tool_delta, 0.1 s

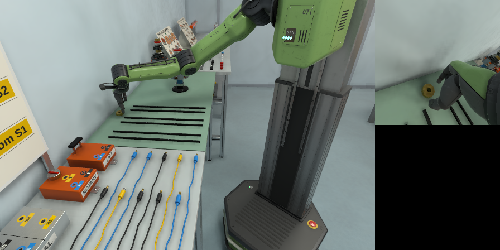R -341 465 973, 1 100 3, -44 -3 90, 32, tips 15 15 124, 15 79 126, 6 43 74, -10 40 66. Base. Camera 1303, -2 51 86, 100 4 0

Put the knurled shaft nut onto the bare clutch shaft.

R512500515502502494501t500500500i500500500m500500500r500500500 B500500500
